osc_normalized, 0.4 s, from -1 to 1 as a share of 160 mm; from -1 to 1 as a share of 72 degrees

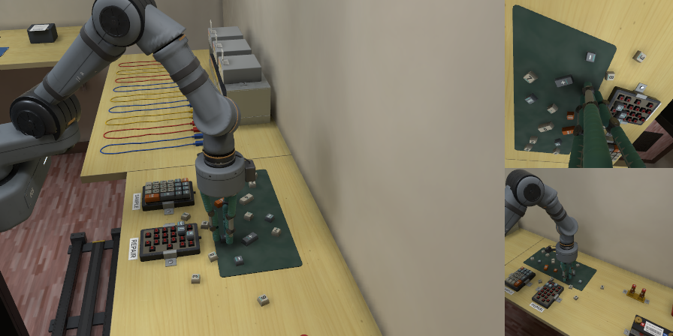R 549 -80 25, 0 0 -100, -47 -88 0, 20. Base. Camera 486 -831 687, 14 83 -54, 98 -17 -1

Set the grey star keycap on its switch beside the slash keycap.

[-0.222, 0.030, 0.200, -0.001, -0.002, -0.007, 0.72, 0.000, 0.000, 0.000]
